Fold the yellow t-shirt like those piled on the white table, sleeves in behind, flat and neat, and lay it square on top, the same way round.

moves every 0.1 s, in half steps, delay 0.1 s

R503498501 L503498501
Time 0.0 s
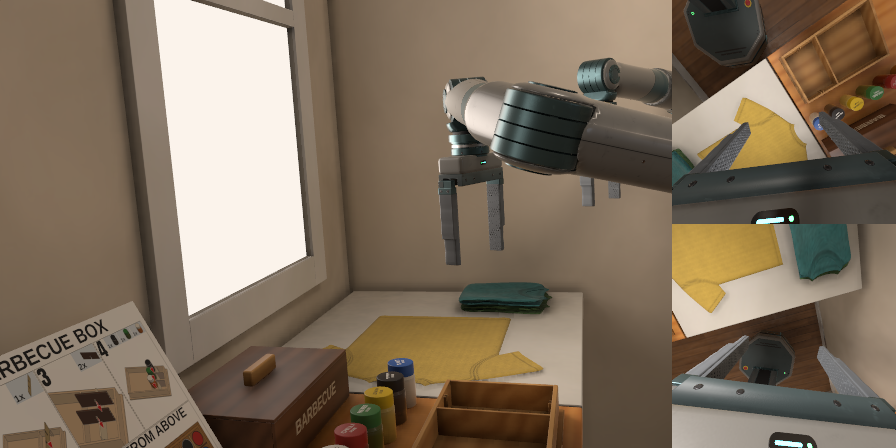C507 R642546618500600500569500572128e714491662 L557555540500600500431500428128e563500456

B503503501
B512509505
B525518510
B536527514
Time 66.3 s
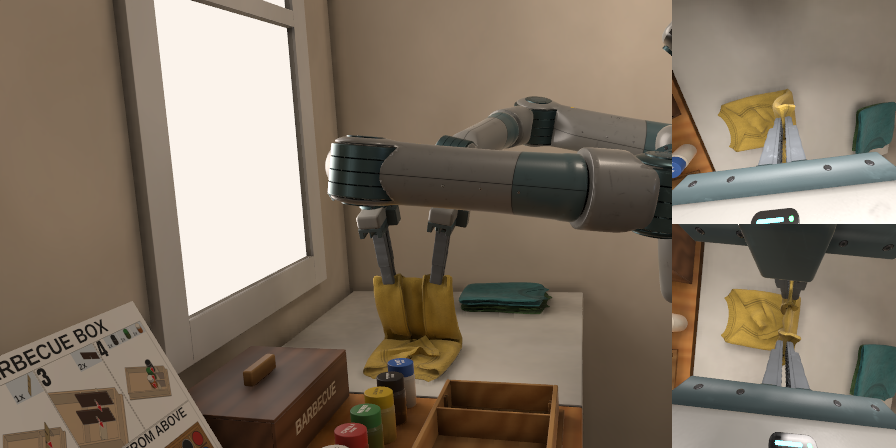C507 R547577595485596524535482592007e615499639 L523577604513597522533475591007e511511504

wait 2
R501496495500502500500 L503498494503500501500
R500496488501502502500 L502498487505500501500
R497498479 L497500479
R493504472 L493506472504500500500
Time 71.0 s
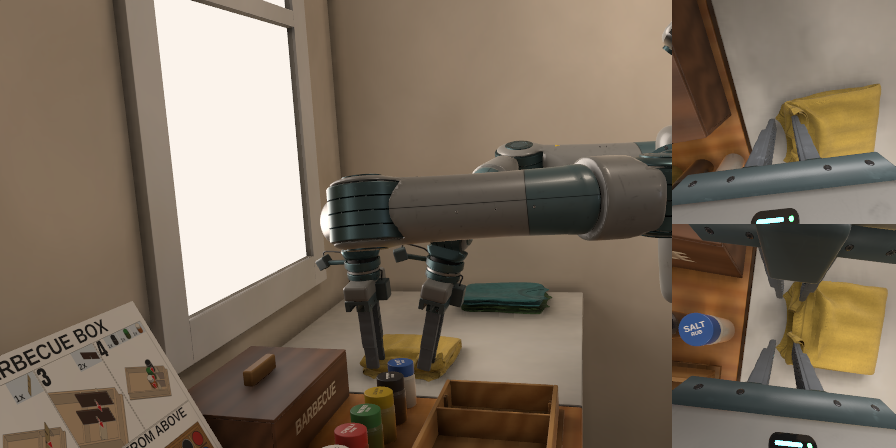C507 R534610561478597509535499594031e600523619 L511610569505600504534494594030e509524483

R494492478489500504500e503504505 L494492478489500504500
R497490483489498504500 L495490480489500504500e500486512
R500486488490498503500 L497486483489500504500
R502480492490498503500 L498480485490500503500
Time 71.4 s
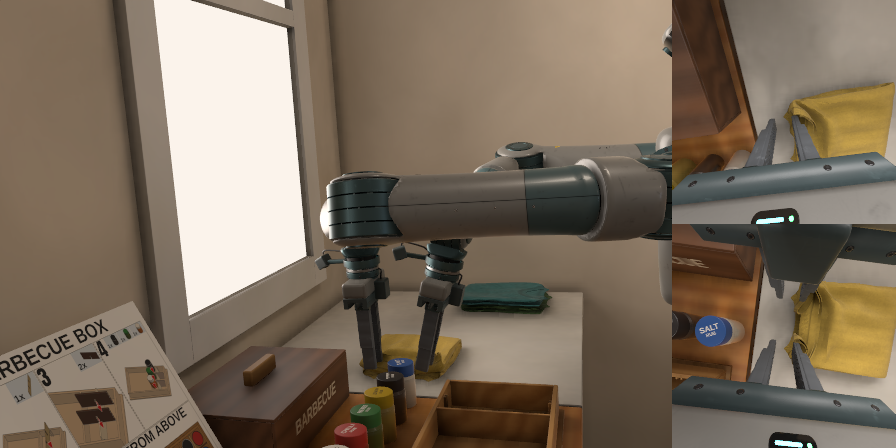C507 R533609558476597504534505594031e601523620 L510609567503600499535500594030e509522484

R504472495492498502500 L497472488490500503500
R506464494493498504500 L496464489490500503500
R506454494493500504500 L496454489489500502500
R507448496493500504500 L497446490491500501500
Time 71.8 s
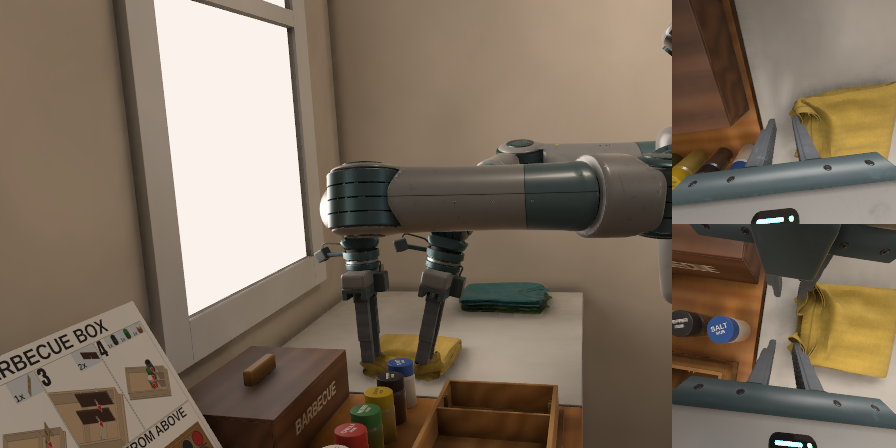C507 R533604557474597500534509594031e602521623 L509604565502600494535505594030e509519485

R508444498492500502500 L499442494491500501500
R508444498 L500444496492500502500
R507454496496498500500 L499452498
R505466497497500502500 L501464497496500500500
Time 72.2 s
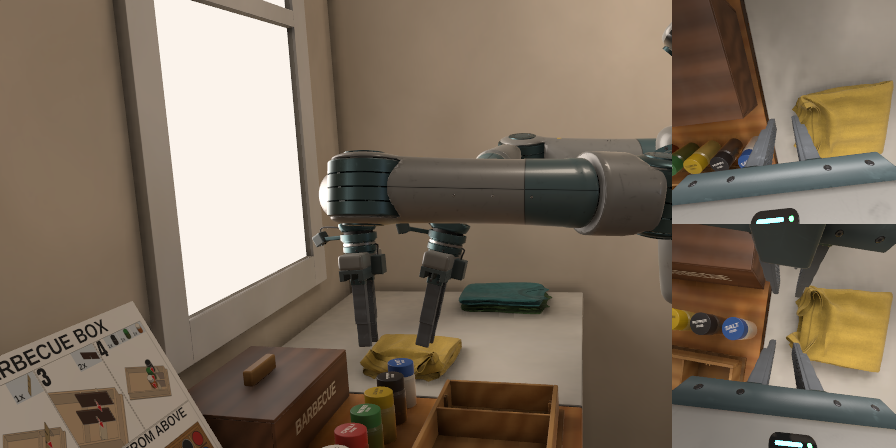C507 R534596557473596496533513593031e603517626 L508596564501599490534509593030e510516487

R504480500498500501500 L501478497
hold
L503494501498500501500
hold
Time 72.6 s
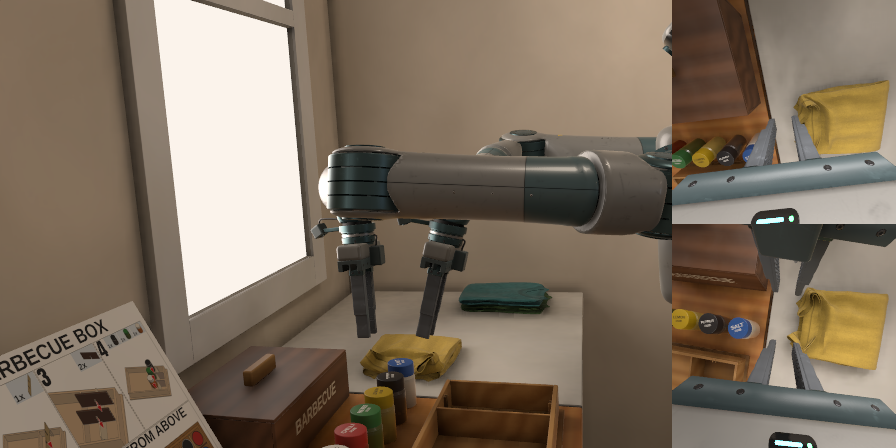C507 R534593557473596496533514593031e604516626 L508593564501599489535510593030e510514487

hold
hold
R505498504500500500494 L505498504500500500494
R506498510 L507498512
